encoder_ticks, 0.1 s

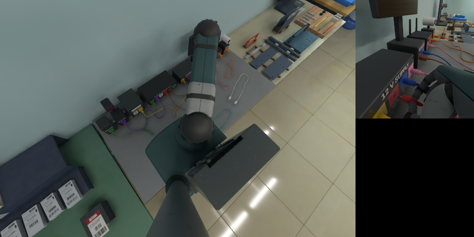R joints 45 69 115 -53 56, 445 -335 28, 61 9 -78, 6 -100 -6, 1, tips 19 34 106, 19 57 107, 7 45 63. Torso joints 778. Base. Head -38 69. Camera -16 139 903, 29 -22 -93, -61 -79 0
2561,2836,3361,1445,2681,1,19,34,106,19,57,107,7,45,63,778,0,0,2048,1620,2830

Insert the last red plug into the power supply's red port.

2558,2836,3357,1448,2676,0,19,38,105,20,51,105,7,44,64,778,0,0,2048,1621,2830
